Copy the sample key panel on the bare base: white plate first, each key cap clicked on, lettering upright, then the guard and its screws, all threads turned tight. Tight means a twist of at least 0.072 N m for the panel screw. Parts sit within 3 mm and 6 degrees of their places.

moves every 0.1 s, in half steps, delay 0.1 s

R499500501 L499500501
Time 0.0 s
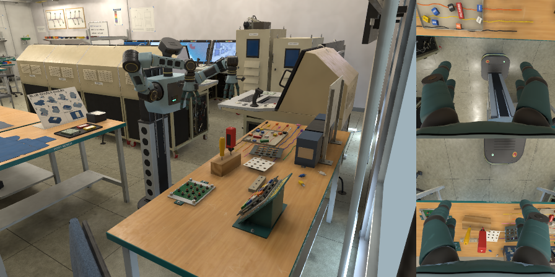C520 R471589653500600500550500587112t519434631i519566631m481566631r481434631e396526637 L535590718500600500450500413111t519566631i519434631m481434631r481566631e524548793

R497498500
R493494493500504497500
R488488481499510496500
R480484467500516494500
R473478454502520490500e453516497
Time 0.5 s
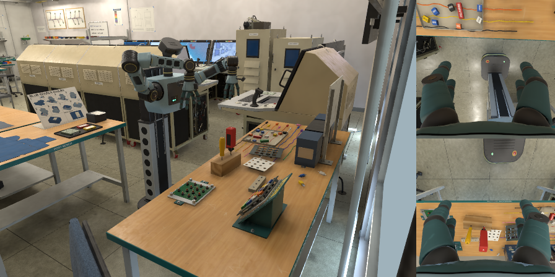C520 R470589652501600500552499585112t519434631i519566631m481566631r481434631e394527637 L535591718500600500450500413111t519566631i519434631m481434631r481566631e525549793

R465474442505526487500e439524496
R457474436506530486500e428532496
R449476433510532485500e423546490
R444484437515534484500e423562487
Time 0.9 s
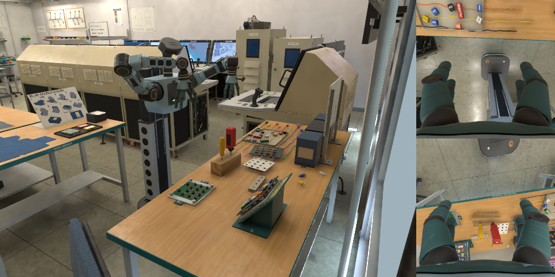C520 R465584642509600502564492576112t519434631i519566631m481566631r481434631e383532635 L535591718500600500450500413111t519566631i519434631m481434631r481566631e524549793

R446492444519532482500e427576483
R449504454522526482500e437588479 L499498501
R460514469525520485500e453598473
R475524485526512487500e473604468
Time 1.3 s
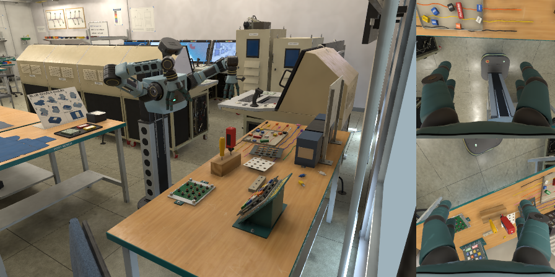C520 R455583631522597512576476560112t519434631i519566631m481566631r481434631e369546632 L534590718500600500450500413111t519566631i519434631m481434631r481566631e525549793

R493530501526504490500e497606462
R512532519526494493500e522602456
R527530535521484497500e546592449
R539524548514476501500
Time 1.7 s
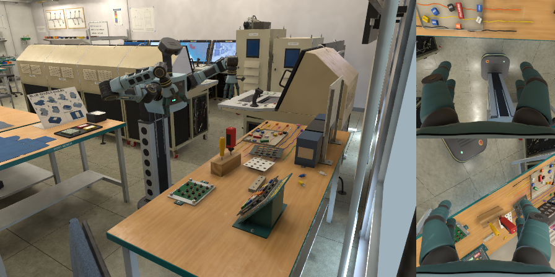C520 R454587630530591527575460552112t519434631i519566631m481566631r481434631e366564626 L534590718500600500450500413111t519566631i519434631m481434631r481566631e524549793

R547516557506472503500e587560452 Le500500497
R549510561495470507500e595536458 Le500500497
R547504566487468509500e599508466 Le500500497
R541500562481468512500e600486476
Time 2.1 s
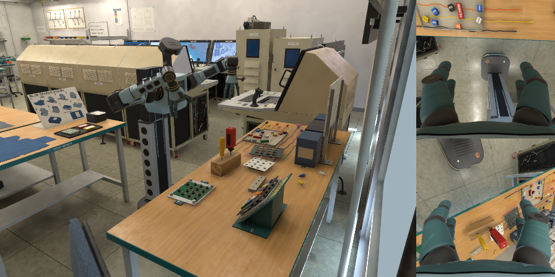C520 R461591639524590537567458561112t519434631i519566631m481566631r481434631e380576618 L535590718500600500450500413111t519566631i519434631m481434631r481566631e524548793

R533496556474472513500e591468484
R527494546471476513500e585458492
R521492538467480511500e572452499
R516492529468484510500e562448505
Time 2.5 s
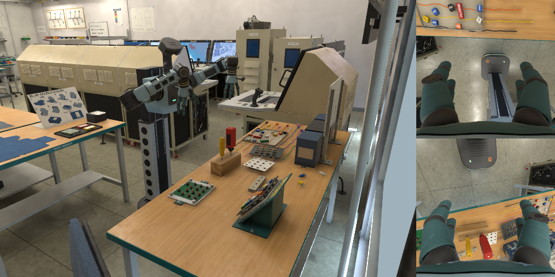C520 R468591649510596526557473578112t519434631i519566631m481566631r481434631e397572614 L535590718500600500450500413111t519566631i519434631m481434631r481566631e524548793

R511492520470488509500e548452508
R507492513474492507500e536454510
R504492507479496506500e528464510
R503494506484498504500e518472508
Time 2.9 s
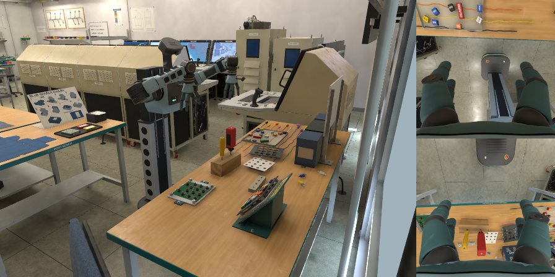C520 R470590653502600507551493586112t519434631i519566631m481566631r481434631e407563615 L535590718500600500450500413111t519566631i519434631m481434631r481566631e524548793

hold
hold
hold
hold
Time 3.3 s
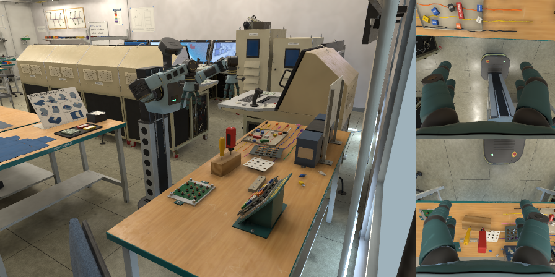C520 R471589653500600500550500586112t519434631i519566631m481566631r481434631e409559616 L535590718500600500450500413111t519566631i519434631m481434631r481566631e524548793

hold
R497498503
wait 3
R497500503t500499499i500502499m500502499r500498499
Rt500492496i500509496m500509496r500491496
Rt500482490i500518490m500518490r500482490
Rt500476485i500524485m500524485r500476485
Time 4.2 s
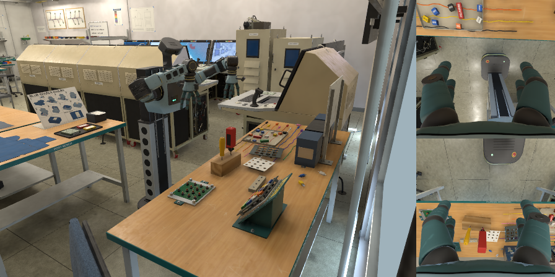C520 R471589653500600501551499586112t519429629i519571629m481571629r481429629e408559616 L535590718500600500450500413111t519566631i519434631m481434631r481566631e524548793

Rt500480486i500521485m500521485r500479485
R499498501
hold
hold
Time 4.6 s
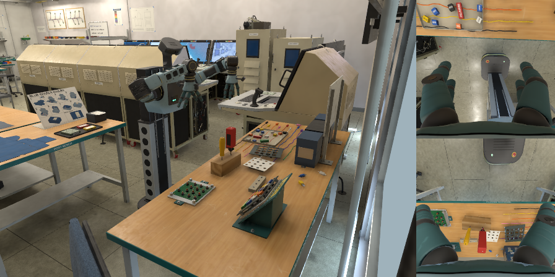C520 R471589653500600501551499586112t519407614i519592615m481592615r481408615e408559616 L535590718500600500450500413111t519566631i519434631m481434631r481566631e524548793

hold
Rt500512508i500488508m500488508r500512508 L493502525500492500500
Rt500503502i500496503m500496503r500504503 L491506555500484500500
Rt500508507i500485511m500485511r500515511 L488512593500474500500
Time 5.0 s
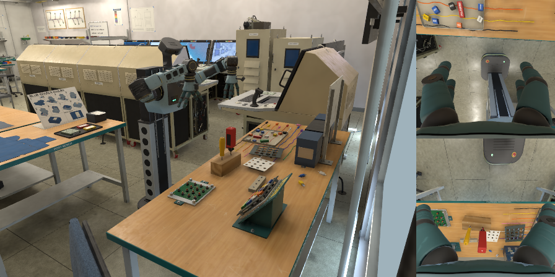C520 R471589653500600501550499586112t519412618i519589617m481589617r481411617e408559616 L534591720500600500452500412111t519566631i519434631m481434631r481566631e524549794

Rt500505502i500496502m500496502r500504502 L484516621500466500500
Rt500503501 L482520639500458500500
Rt500500499i500500499m500500499r500500499 L480524646501456501500
Rt500501501i500498501m500498501r500502501 L479528648501456501500
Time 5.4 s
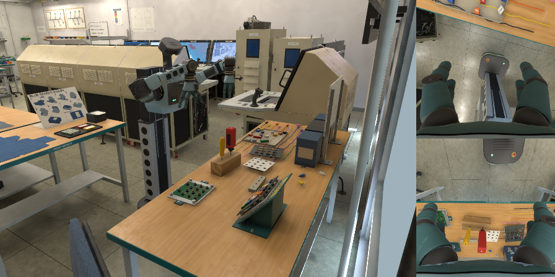C520 R471589653500600501550499586112t519416620i519583621m481583621r481417621e408559616 L531594742501600499473499404111t519566631i519434631m481434631r481566631e521554813

Rt500513507i500481509m500481509r500519509 L477532646503456503500
Rt500503502i500498501m500498501r500502501 L477536643503456503500
L477540643504456502500
Rt500496497 L479546642504458502500
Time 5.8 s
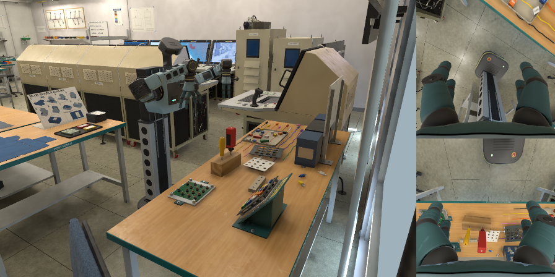C520 R471589653500600501550499586112t519420623i519577624m481577624r481423624e408559616 L527601771500600498503498400111t519566631i519434631m481434631r481566631e504573839

L479550642503458500500
L479552639503458500500e368578551
Ri500501499m500501499r500499499 L478556638504458502500e355550541
L478556635504460502500e349512531
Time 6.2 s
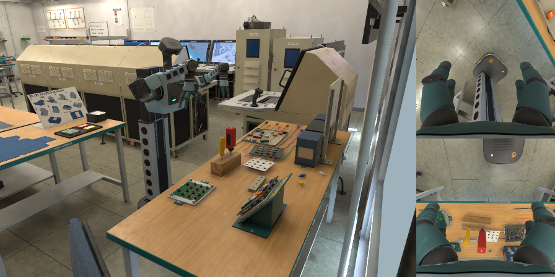C520 R471589654500600501550499586112t519419621i519580622m481580622r481420622e409559616 L525609793501600498526498403111t519566631i519434631m481434631r481566631e486587848

L479554628504462502500e355480520
L483544605506468500500e384464510
L487530577504478499500e419460501
L493516545504488499500
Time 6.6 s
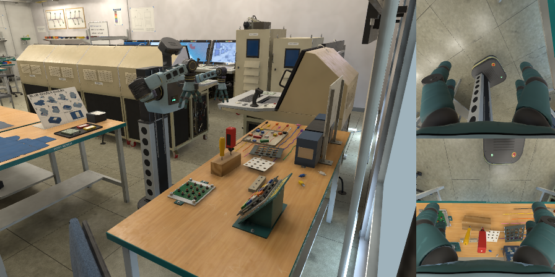C520 R471589654500600501550499586112t519419621i519581621m481581621r481419621e409559616 L521619814500600499546499411111t519566631i519434631m481434631r481566631e461587852

hold
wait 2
L497500500
hold
hold
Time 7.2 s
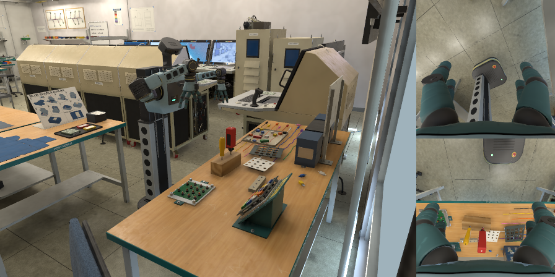C520 R471589653500600501550499586112t519419621i519581621m481581621r481419621e409559616 L521620818500600500550500413111t519566631i519434631m481434631r481566631e455583852

hold
R496500498 L497498500
hold
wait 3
B506498504
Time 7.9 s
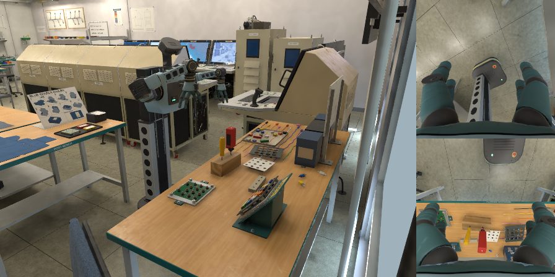C520 R471589653500600501551499586112t519419621i519581621m481581621r481419621e408559616 L521620818500600500550500413111t519566631i519434631m481434631r481566631e455583852

B516494510
L500500497 B528491518
B539488524
B547485529
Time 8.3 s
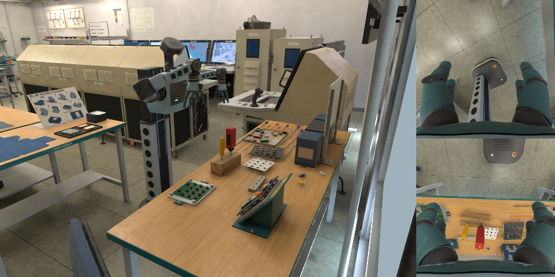C520 R479589649501600500547500588112t519419621i519581621m481581621r481419621e417559611 L523620816501600500553500415111t519566631i519434631m481434631r481566631e456583848

B553483533
B557482536
B558482536
B556482535
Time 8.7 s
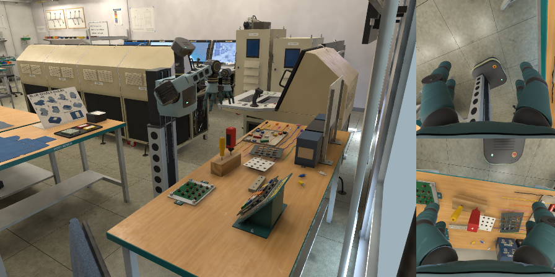C520 R506589637500600501538499593112t519419621i519581621m481581621r481419621e446559594 L532620808500600500561500421111t519566631i519434631m481434631r481566631e462583834

B552484533
B546486529
B538488524
B527491517
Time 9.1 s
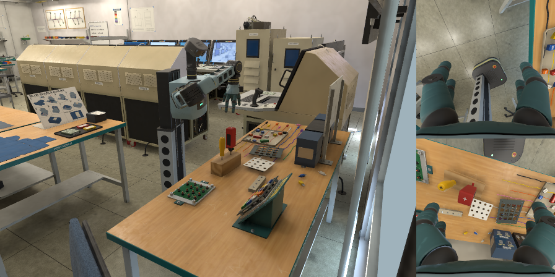C520 R532590629500600501529499596112t519419621i519581621m481581621r481419621e477559580 L542620802500600501568501427111t519566631i519434631m481434631r481566631e469583821

B515495510
hold
hold
hold
